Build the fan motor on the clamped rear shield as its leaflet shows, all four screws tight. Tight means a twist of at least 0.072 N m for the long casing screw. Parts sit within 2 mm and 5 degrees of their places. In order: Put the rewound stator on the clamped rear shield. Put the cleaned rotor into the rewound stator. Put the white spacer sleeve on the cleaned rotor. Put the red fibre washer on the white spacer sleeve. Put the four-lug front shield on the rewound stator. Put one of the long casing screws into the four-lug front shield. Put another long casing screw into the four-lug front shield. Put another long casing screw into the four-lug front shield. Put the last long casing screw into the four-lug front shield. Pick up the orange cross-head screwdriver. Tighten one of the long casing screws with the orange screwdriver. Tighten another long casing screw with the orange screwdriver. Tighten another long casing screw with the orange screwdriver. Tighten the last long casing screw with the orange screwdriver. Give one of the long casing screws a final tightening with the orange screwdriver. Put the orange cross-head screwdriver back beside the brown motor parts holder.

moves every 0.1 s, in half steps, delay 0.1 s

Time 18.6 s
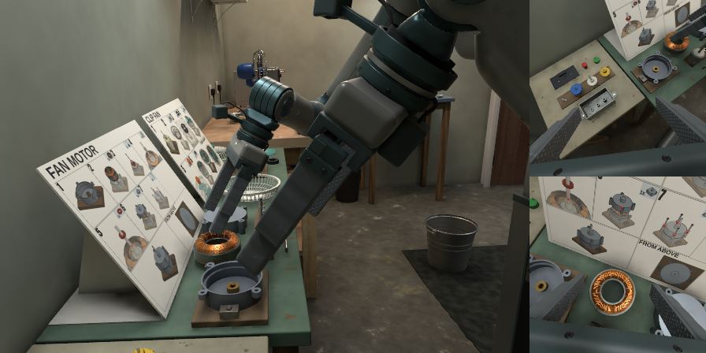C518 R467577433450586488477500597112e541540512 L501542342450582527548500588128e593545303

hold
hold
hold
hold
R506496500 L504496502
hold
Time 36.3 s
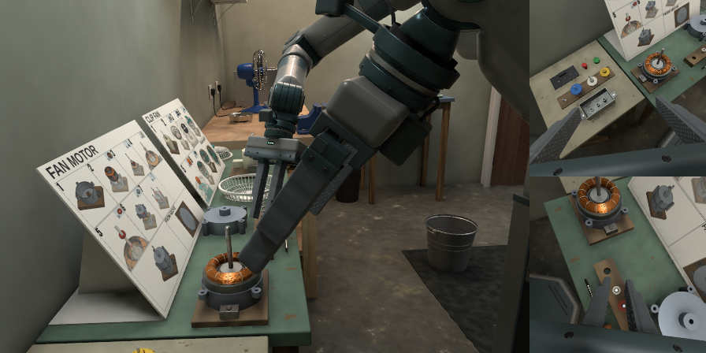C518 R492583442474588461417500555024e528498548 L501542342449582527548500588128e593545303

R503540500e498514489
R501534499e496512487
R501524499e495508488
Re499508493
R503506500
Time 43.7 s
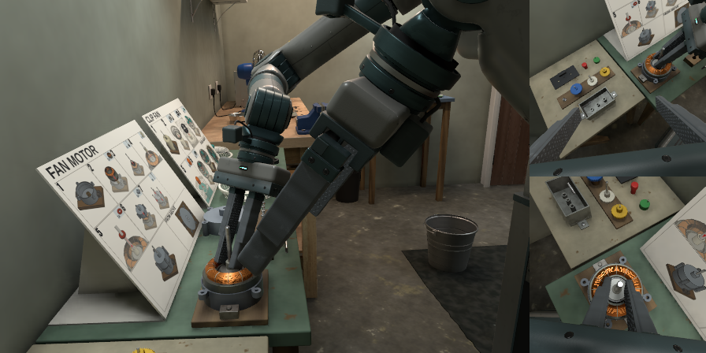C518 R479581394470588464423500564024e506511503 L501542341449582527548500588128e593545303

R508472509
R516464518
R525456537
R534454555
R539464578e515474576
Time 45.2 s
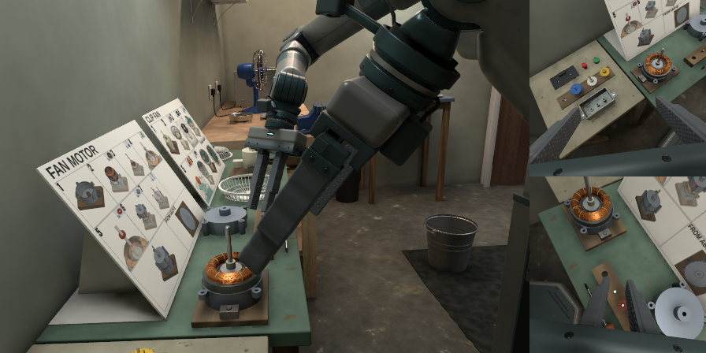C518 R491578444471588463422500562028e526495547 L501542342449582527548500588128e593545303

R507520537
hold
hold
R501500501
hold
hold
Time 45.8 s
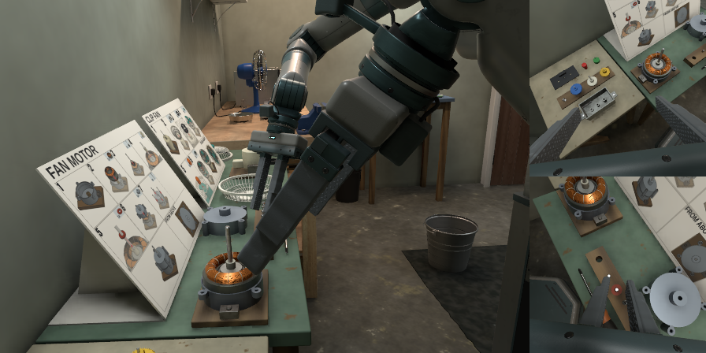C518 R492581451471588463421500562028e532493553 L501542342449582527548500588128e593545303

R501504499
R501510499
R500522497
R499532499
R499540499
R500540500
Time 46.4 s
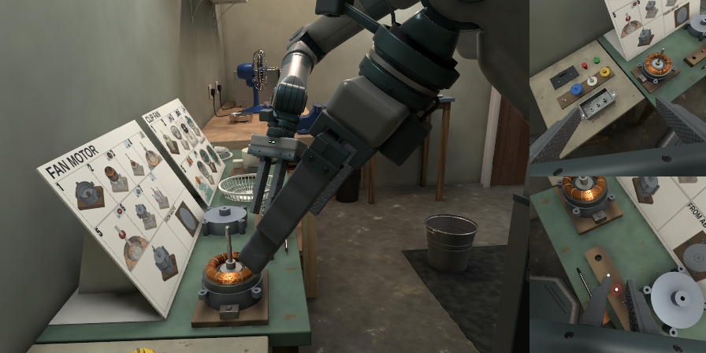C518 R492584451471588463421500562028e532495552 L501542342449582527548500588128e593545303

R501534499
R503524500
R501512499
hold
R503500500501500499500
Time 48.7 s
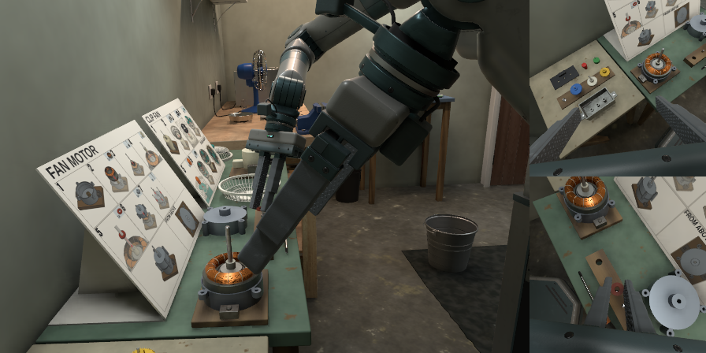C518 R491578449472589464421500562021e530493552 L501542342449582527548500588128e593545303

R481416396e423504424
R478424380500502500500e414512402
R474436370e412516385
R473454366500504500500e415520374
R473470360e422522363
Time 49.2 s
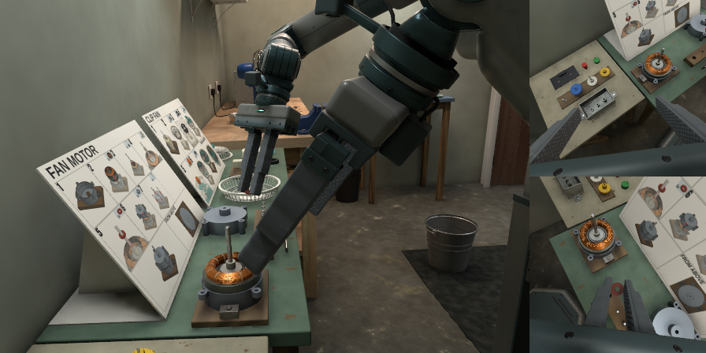C518 R486562429471589464422501563021e515493537 L501542342449582527548500588128e593545303

R473486363e433524361
R475498369500502503500e446524366
R480506389
R484510414
R490512444
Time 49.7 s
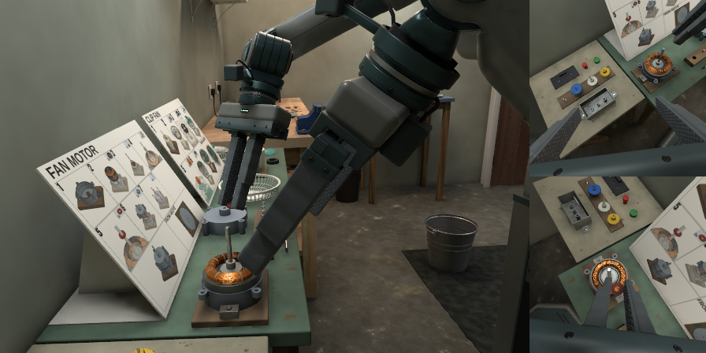C518 R480559402471589465423500564021e501498510 L501542341449582527548500588128e593545303

R494510470
R499508487
hold
hold
hold
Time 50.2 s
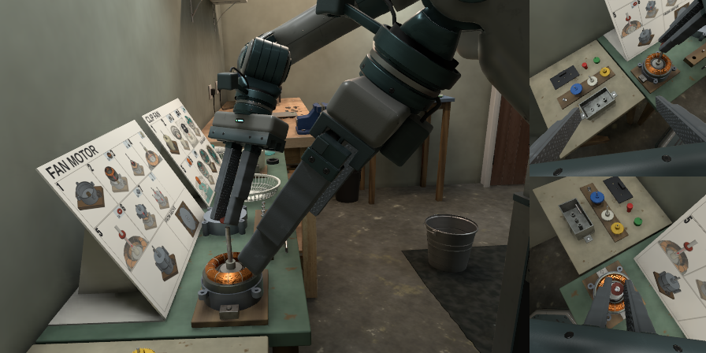C518 R479562394470589465423500564021e500500503 L501542341449582527548500588128e593545303

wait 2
R503500503
R503502503
R503504503
R501510501499500499500
R501514501
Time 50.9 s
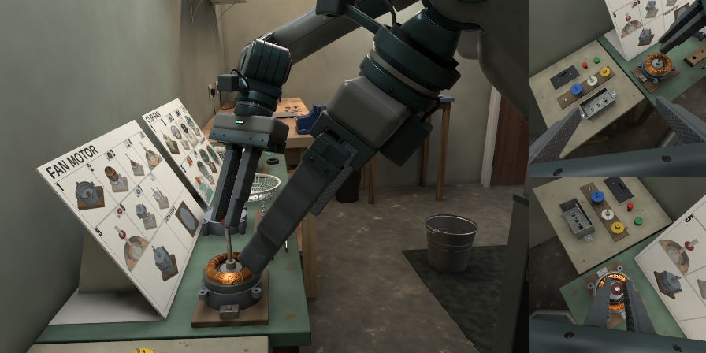C518 R479562394470589464423500564021e500500503 L501542341449582527548500588128e593545303

R501524501
R501532501
R503544500
R503552500
R504556502
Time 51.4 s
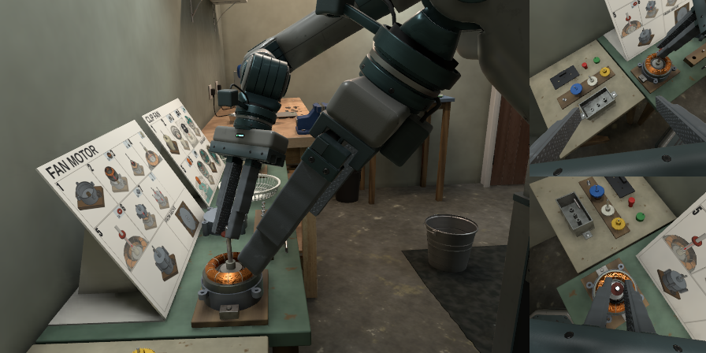C518 R479569394471589464423501564021e502503503 L501542341449582527548500588128e593545303

R501554501e510522493
R501544501
R501534501
R501520501
R503512500
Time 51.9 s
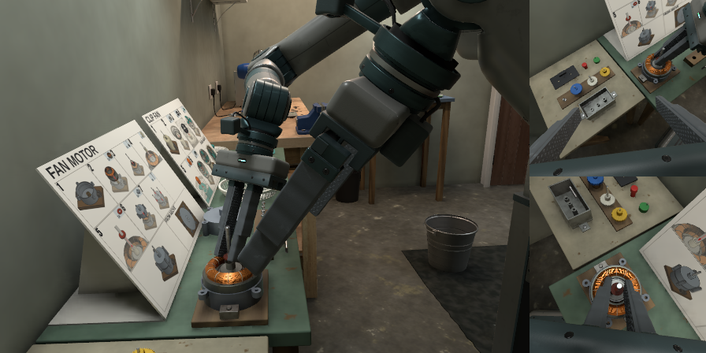C518 R479578394471589464423501564021e504508502 L501542341449582527548500588128e593545303

R503506500
hold
hold
hold
R501498501500500500515
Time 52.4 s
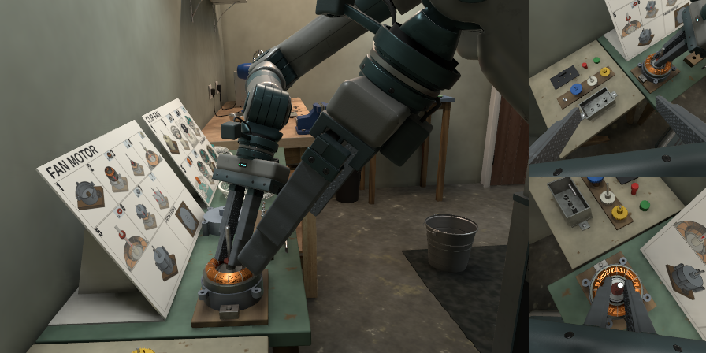C518 R479580394471589464423501564021e505509502 L501542341449582527548500588128e593545303

R501498501500500500509
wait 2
R503496503
R504490504
R507484507
R515472516
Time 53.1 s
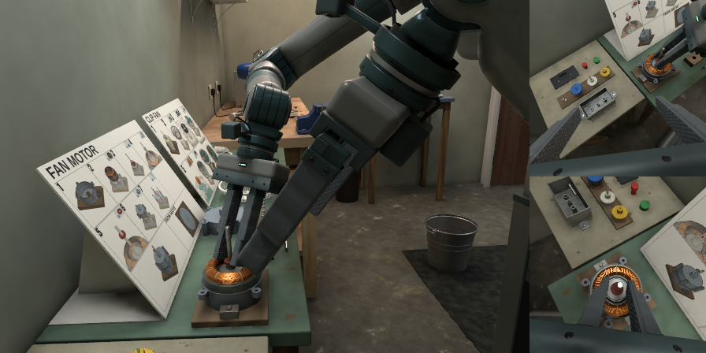C518 R479580394471589464423501564030e505509502 L501542341449582527548500588128e593545303

R521464529500502500500
R526458552500506500500
R523460576501512501500
R513470601501522501500e524482580
R500484619500532500500e535486589
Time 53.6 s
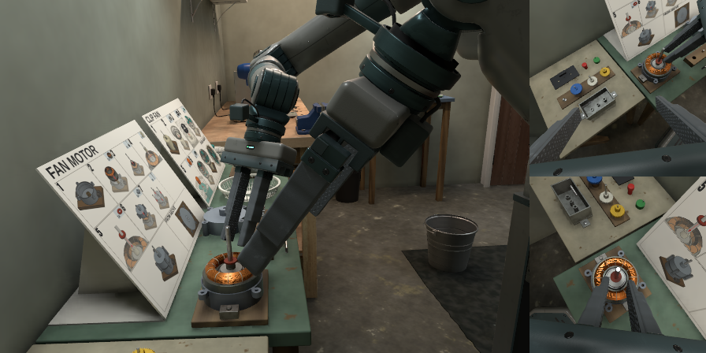C518 R482573401469589465425501566030e506506509 L501542341449582527548500588128e593545303

R482498632499542501500e545488594
R469506642499548501540e552492596
R463510647500552503540e554490592
R462512651500554503540e555488588
R463512650500554503540e554484581
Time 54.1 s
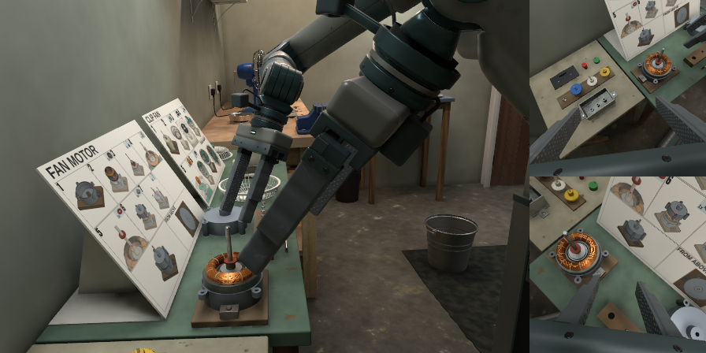C518 R479572427460588474447500585070e515504529 L501542342449582527548500588128e593545303

R462512648500554503534
R463514647500552503500
R463516641500550503500
R470518625500544503500
R478520601501536501500e528488534
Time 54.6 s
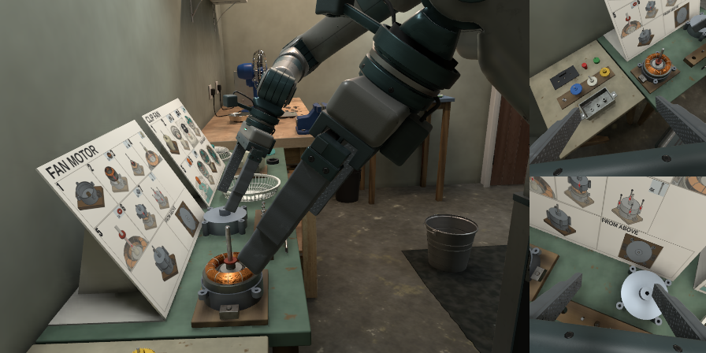C518 R472575457452587490481501598121e527501544 L501542342449582527548500588128e593545303

R484518569501524501500e517492519
R491516541501514501500e508496509
R496510520
R501504507501504501500
hold
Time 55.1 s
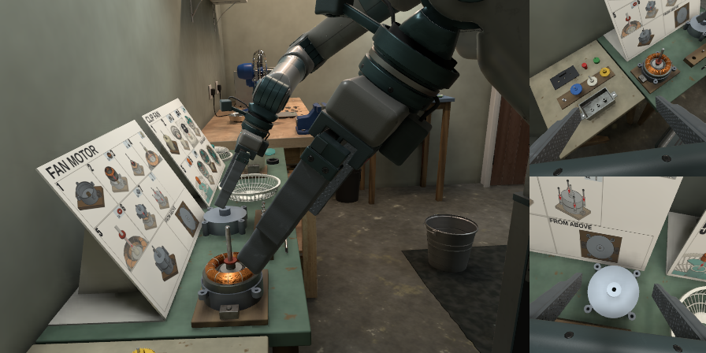C518 R468579472451587499498501600121e531499549 L501542342449582527548500588128e593545303

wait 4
R501498499
hold
hold
R502504496
R500510494
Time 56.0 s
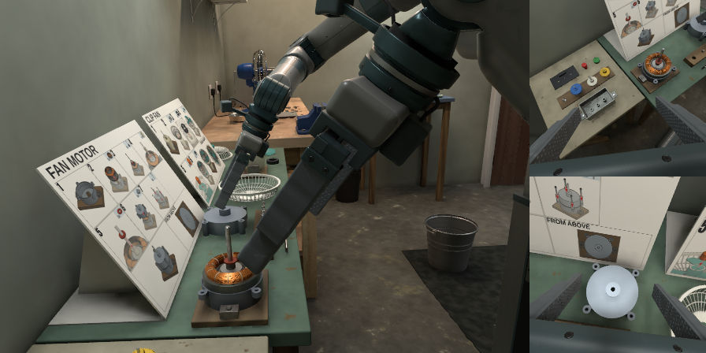C518 R468579472450587500499500600121e531499549 L501542342449582527548500588128e593545303

R500522492
R498532491
R499544493
R499552493
R502552496
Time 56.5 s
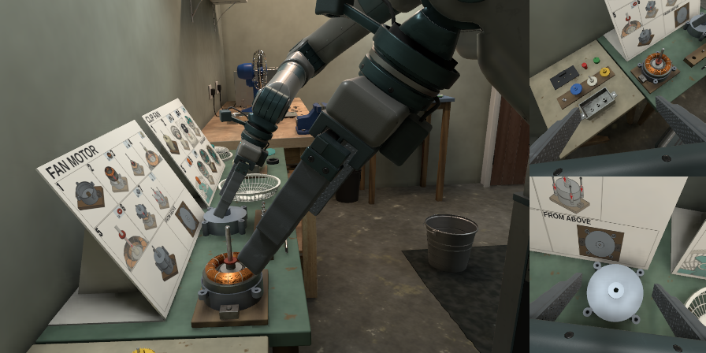C518 R467585471451587500499500600121e531502547 L501542342449582527548500588128e593545303

R501546499
R503536500
R503526497
hold
hold
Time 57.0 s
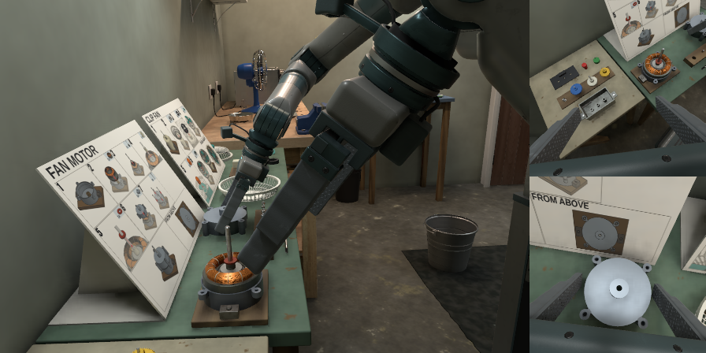C518 R467594470451587500499500600121e532507544 L501542342449582527548500588128e593545303

hold
hold
R503498500500500500472
hold
hold
hold
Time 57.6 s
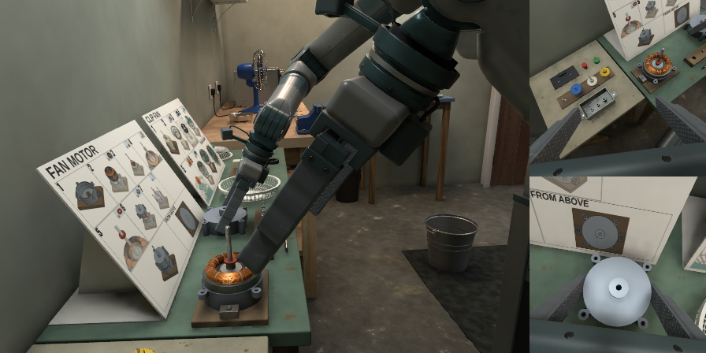C518 R467594470450587500499500600105e532508544 L501542342449582527548500588128e593545303

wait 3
R500490500
R501480501e493486504
R500460500e490476509
R501444499
R503426489
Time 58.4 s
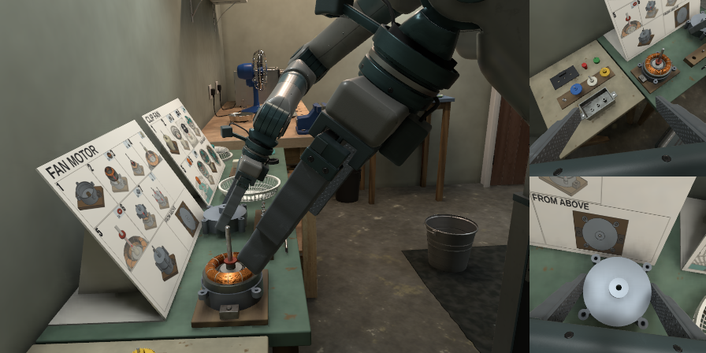C518 R467592470451587500499500600105e532506545 L501542342449582527548500588128e593545303

R507418475
R509412454
R512412433
R514414409e445504442
R518416392e436510423
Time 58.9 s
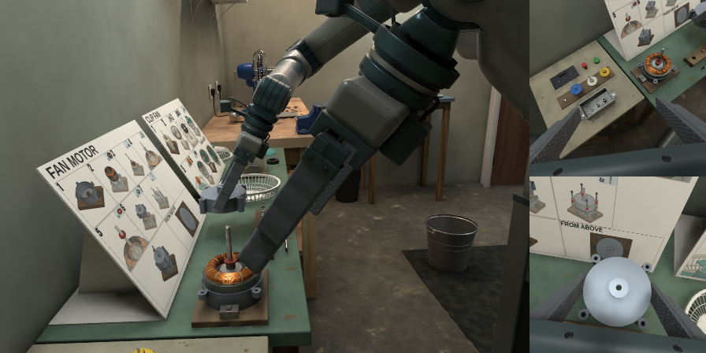C518 R468577464450587500499500600105e528502544 L501542342449582527548500588128e593545303

R518418383e429512407
R521422381e430516396
R520434376e432518386
R522446372e437522374
R522464367e436510367
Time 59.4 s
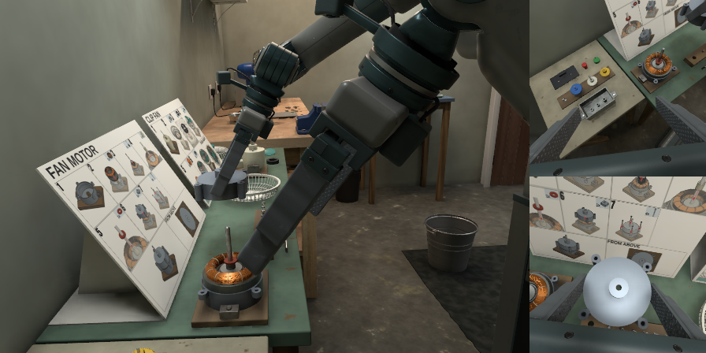C518 R471561442451587500499500600105e514505526 L501542342449582527548500588128e593545303

R524480362e429484362
R524490360e423454359
R524496360e425436355
R523500371e441442364
R521504386e463466379
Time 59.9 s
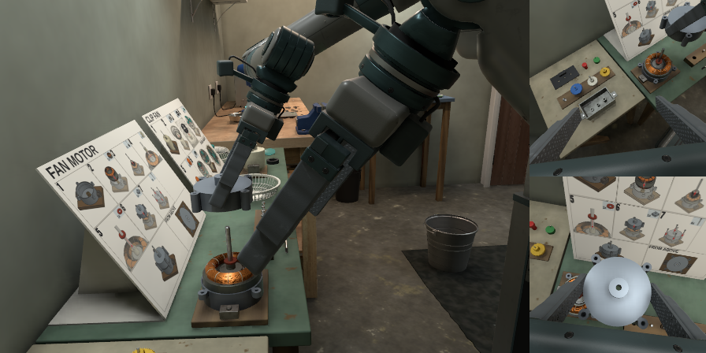C518 R475557414450587500500500600105e499502498 L501542341449582527548500588128e593545303

R517512414e484492411
R513518440
R507524466
R505526485
R503522497
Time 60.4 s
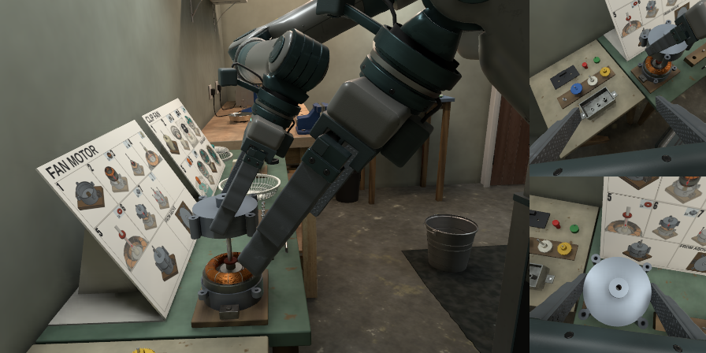C518 R478560396451587500499500600105e495499479 L501542341449582527548500588128e593545303

R503514500
hold
hold
R503498503
R503498503
hold
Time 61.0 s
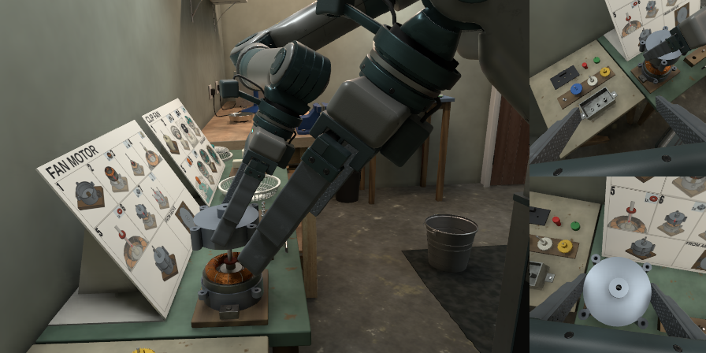C518 R478564395451587500499500600105e496501478 L501542341449582527548500588128e593545303

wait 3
R501498504
hold
hold
R503496503
R503496503
hold
hold
R503498503
R503502503
R503506503
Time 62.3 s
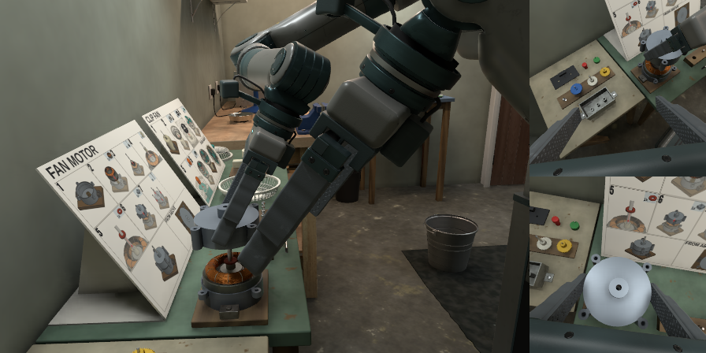C518 R478564395451587500499500600105e496501479 L501542341449582527548500588128e593545303

R501512501
R501516501
R501520501
R503524503
R503530503
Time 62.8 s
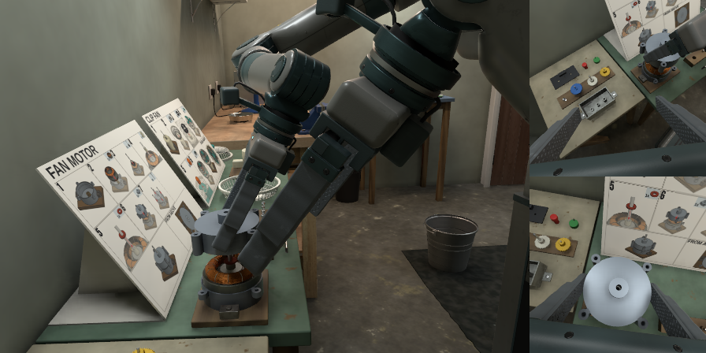C518 R478567395451587500499500600105e497502479 L501542341449582527548500588128e593545303

R504536502
R501542501
R501542501
R501542501
R504538502e508514500
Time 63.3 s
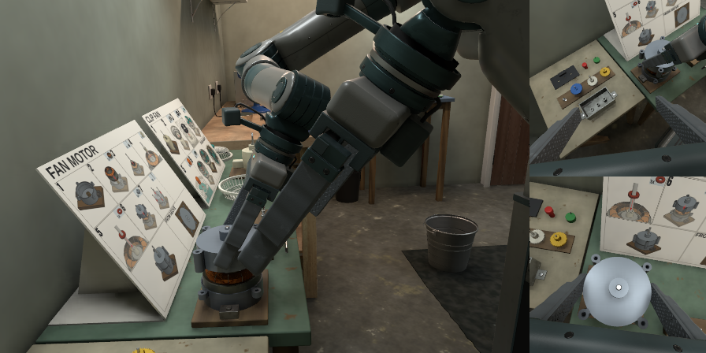C518 R478575395451587500499500600105e499506479 L501542341449582527548500588128e593545303

R503532503e506510497
R504526502
R501520501
R501514501
hold
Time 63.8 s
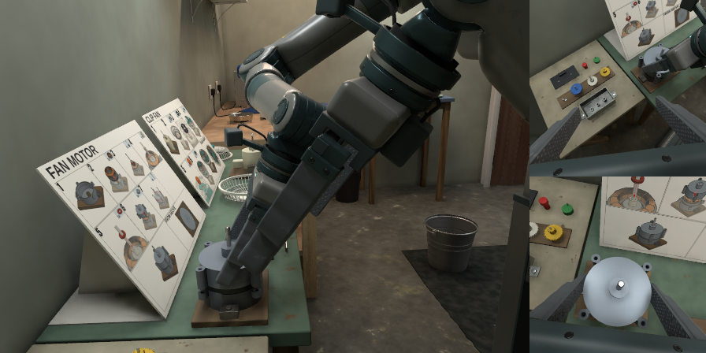C518 R478582395451587500499500600105e500509478 L501542341449582527548500588128e593545303

hold
hold
R501498501499500501517
R501496501
R501486501
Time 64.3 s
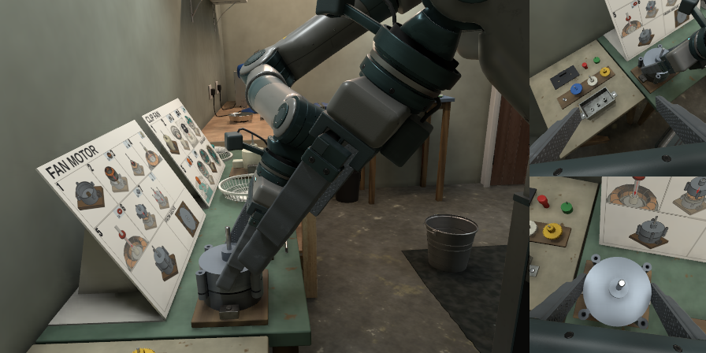C518 R478583395450587500499500600121e500509478 L501542341449582527548500588128e593545303

R503472503
R503448503
R503428503
R503408506501500499500
R504400513500500497500e474448510
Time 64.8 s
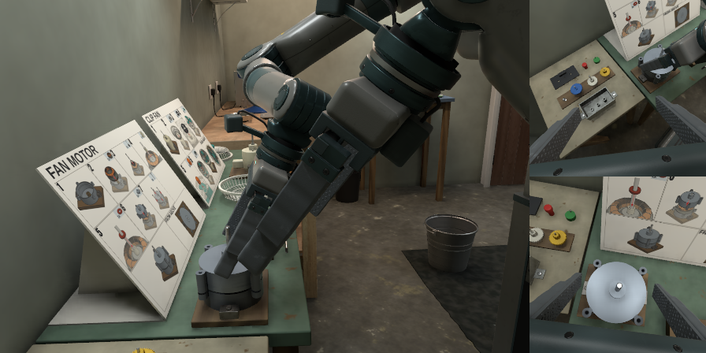C518 R478574395450587499499500600122e499507479 L501542341449582527548500588128e593545303

R507412531500498492500
R513436556502498487500
R520470585501496480500
R526496609503496476500
R531518626501496472500
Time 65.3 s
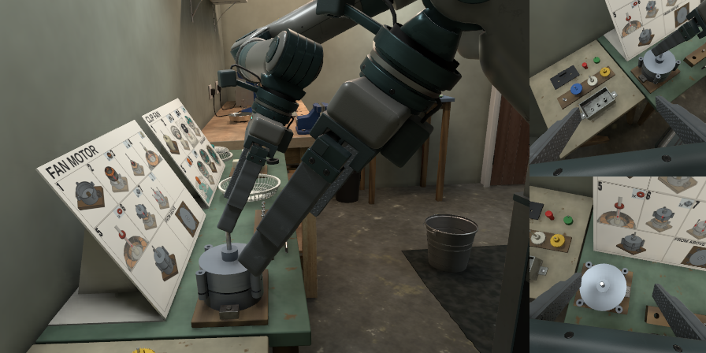C518 R480561404457590499498500600122e495498487 L501542341449582528548500588128e593545303

R533530635503496468460e529484636
R533536638503496468460e536480638
R534536639503494468460e543474637
R536536638503494468460
R536536638502494466460
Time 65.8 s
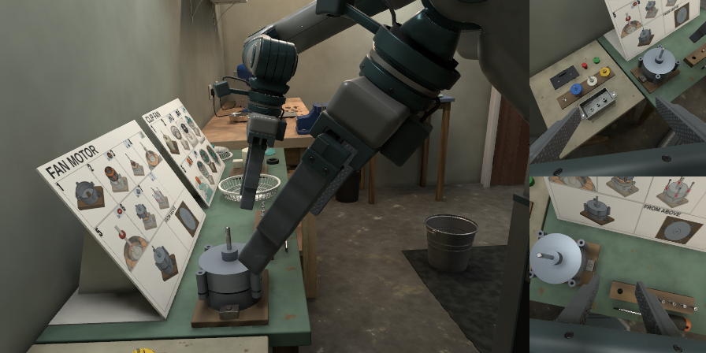C518 R486567432477597499494499600048e502495514 L501542341449582527548500588128e593545303

R532538630502496469476
R530540619501496472500
R524542595502498479500
R519542569502498485500
R511536539502498490500
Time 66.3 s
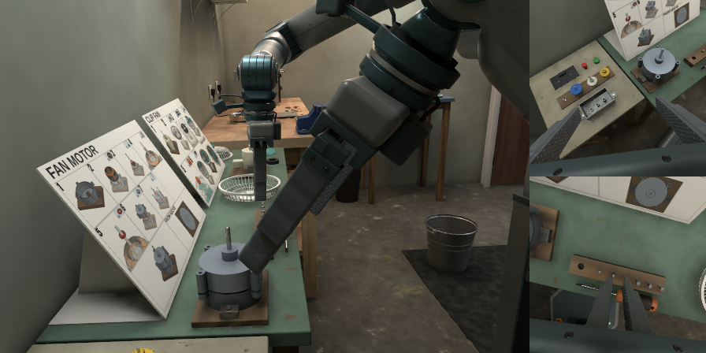C518 R493575455497600499491500600018e513491536 L501542342449582527548500588128e593545303

R506528519
R504518507
R503508503
hold
hold
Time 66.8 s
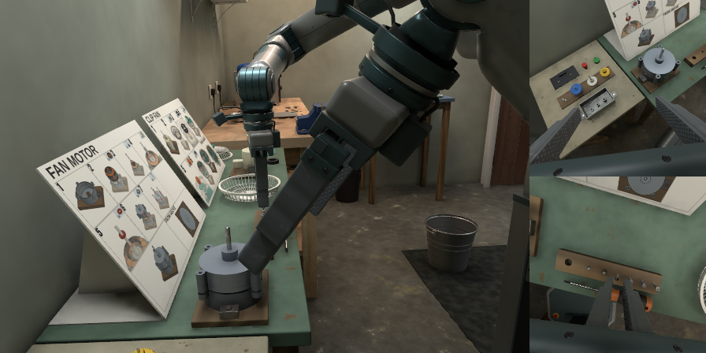C518 R493580459500600500490500600018e516492538 L501542342449582527548500588128e593545303

hold
hold
R503498497
R502498496
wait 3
R500502500
R500506500
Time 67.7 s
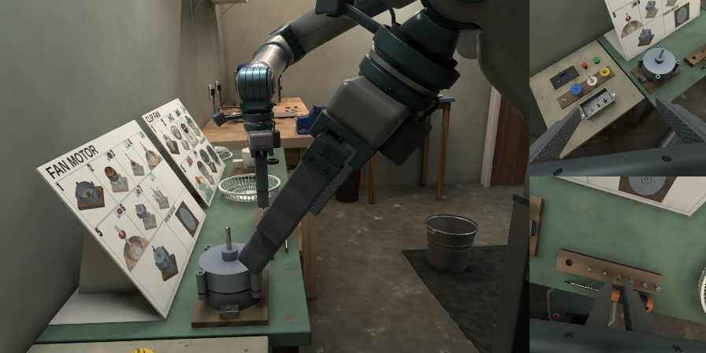C518 R493580459500600500490500600018e516492538 L501542342449582527548500588128e593545303

R500516500e496502496
R500524500
R500528500
R500530500
R501524501
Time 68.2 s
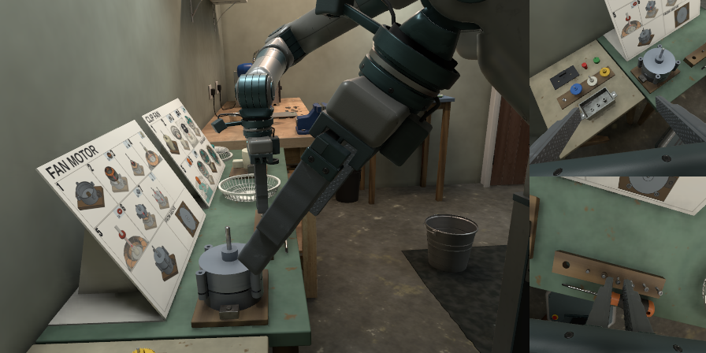C518 R493585459500600500490500600018e516493537 L501542342449582527548500588128e593545303

R503518500
R503510500
hold
hold
hold
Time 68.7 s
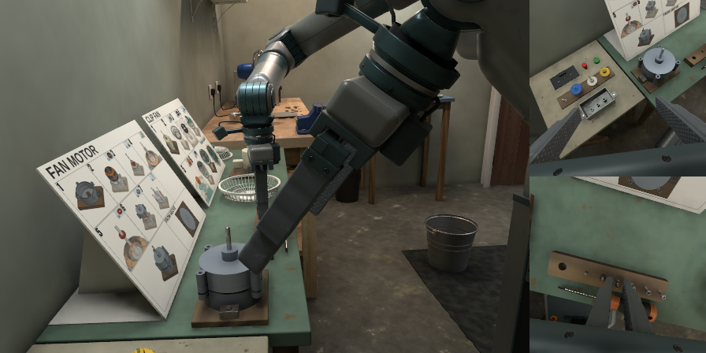C518 R493588459500600500490500600018e516495537 L501542342449582527548500588128e593545303

R501498501500500500483
hold
hold
R501498499
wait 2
R503496500
R503490500
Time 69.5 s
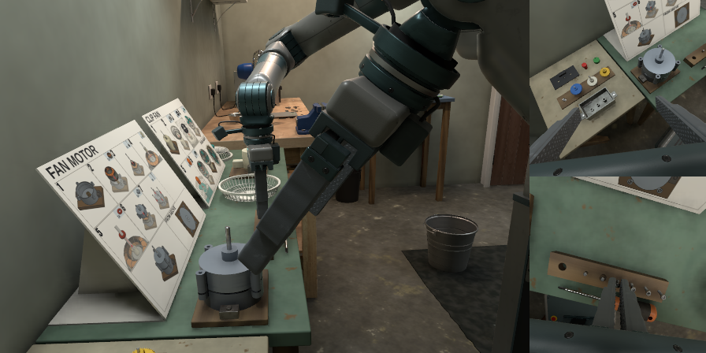C518 R493588459500600500490500600008e516495537 L501542342449582527548500588128e593545303

R503480500
R503464500
R501448499
R500432494
R496422487
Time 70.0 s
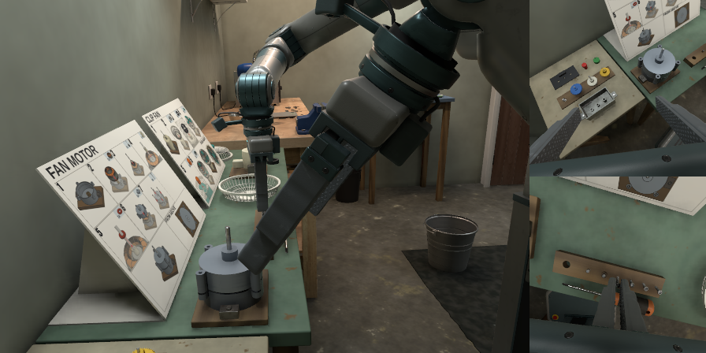C518 R493582459500600500490500600008e516493538 L501542342449582527548500588128e593545303

R492424467
R484432447e460478458
R477444418e444488429
R470454395e437494406
R466464377e433502388
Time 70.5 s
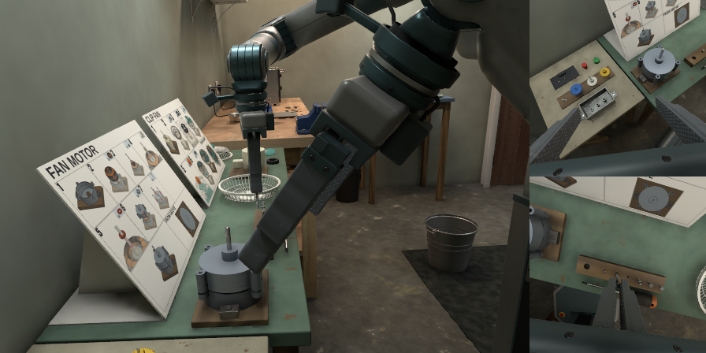C518 R490568450500600500490500599008e510488533 L501542342449582527548500588128e593545303

R461470368
R461476365
R461480365
R463488364
R460492364
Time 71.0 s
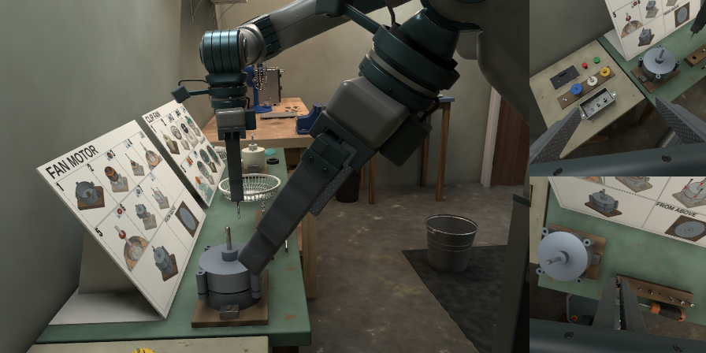C518 R481563423501600501490500600008e497489509 L501542341449582527548500588128e593545303

R460498364
R460498364
R462502372
R466504385
R473508411
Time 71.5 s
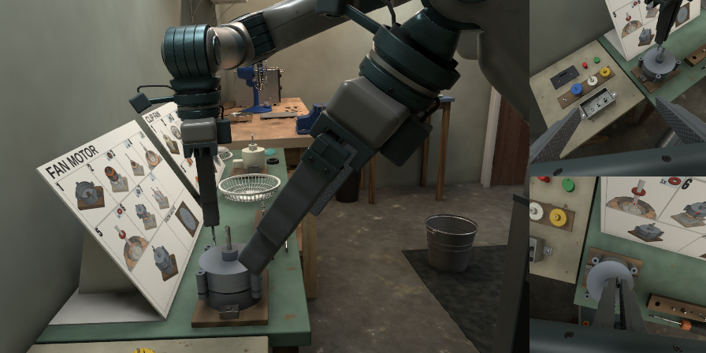C518 R473563396501600501490499599008e491490480 L501542341449582527548500588128e593545303

R481510434
R489512464
R495510483
hold
hold
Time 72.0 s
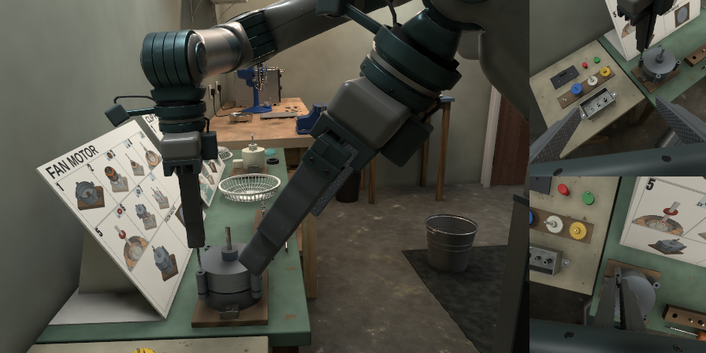C518 R469566384500600500490500600008e492491466 L501542341449582527548500588128e593545303

hold
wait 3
R503498506
hold
hold
hold
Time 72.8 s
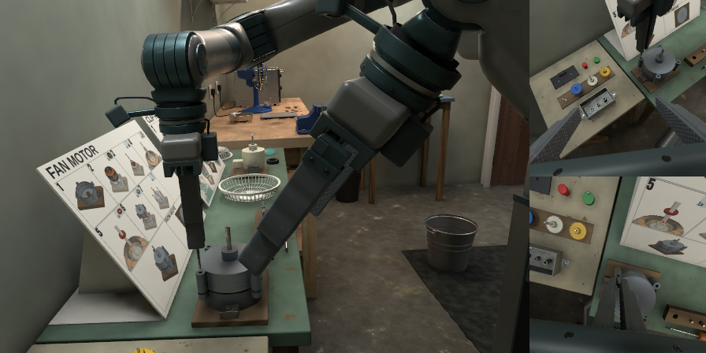C518 R469566385500600500490500600008e492491466 L501542341449582527548500588128e593545303

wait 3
R503500503497500500500
R503502503
R503506503
R501508501
R501512501
R501512501
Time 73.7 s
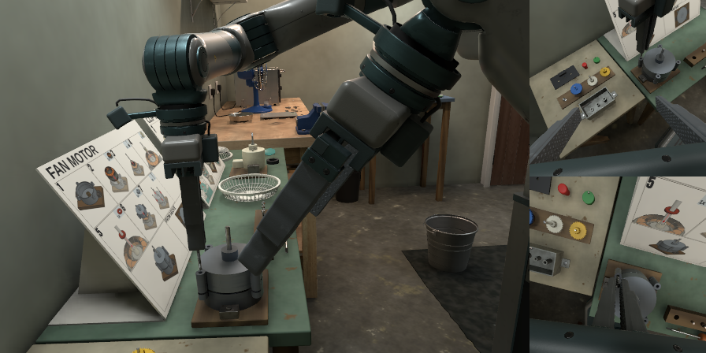C518 R469567385500600499490501600008e492492467 L501542341449582527548500588128e593545303

R503512503
R501512504
R501514504
R500514503
R501512501
